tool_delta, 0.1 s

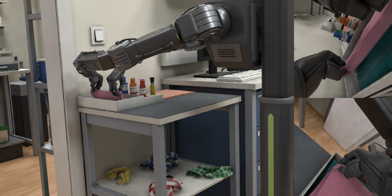R -133 228 1620, 7 100 6, -69 9 -72, 0, tips 14 39 102, 21 49 105, 5 49 104, -8 36 47, -18 35 43. L -256 224 1736, -30 86 41, -59 17 -79, 0, tips 13 -39 102, 20 -49 105, 5 -47 104, -9 -36 47, -18 -35 43. Base. Camera 1095, -1 15 99, 100 5 0

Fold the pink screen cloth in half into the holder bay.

R500506513500499500500t505534476i495479490m498479488r500499500l501499500 L506508513495500503500t506467476i496521489m499519489r500501500l500501501 B500500500
